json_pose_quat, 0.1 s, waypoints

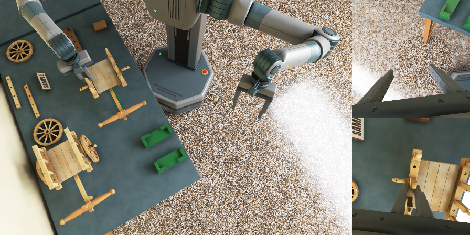R 565 -215 136, 0 0 -100, -81 59 0, 20. L 430 519 219, 28 11 -95, 1 -99 -11, 100. Base. Camera 853 395 1136, -28 -14 -95, -43 90 0
{"right": {"position": [0.565, -0.215, 0.136], "rotation": [0.002, -0.455, 0.891, 0.000], "gripper": 0.020}, "left": {"position": [0.430, 0.519, 0.219], "rotation": [0.057, -0.989, 0.001, -0.140], "gripper": 0.100}, "base": [0.000, 0.000, 0.000]}

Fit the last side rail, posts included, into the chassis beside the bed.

{"right": {"position": [0.565, -0.215, 0.111], "rotation": [-0.002, -0.454, 0.891, 0.000], "gripper": 0.000}, "base": [0.000, 0.000, -0.001]}
